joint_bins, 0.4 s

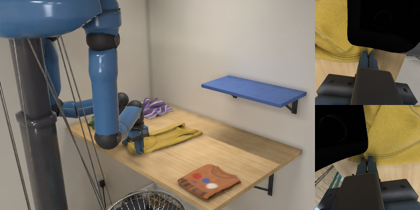R joints -33 -12 108 -2 -94 -51, 329 -62 16, 5 0 -100, 99 -10 5, 8. L joints -32 -10 108 -1 -95 -67, 341 60 24, 5 -1 -100, -99 14 -5, 6. Torso joints 701. Base. Camera -616 -1298 815, 61 71 -34, 75 -66 -4

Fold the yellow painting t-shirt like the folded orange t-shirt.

120 121 142 128 121 136 20 121 119 138 127 127 143 20 128 128 128 128
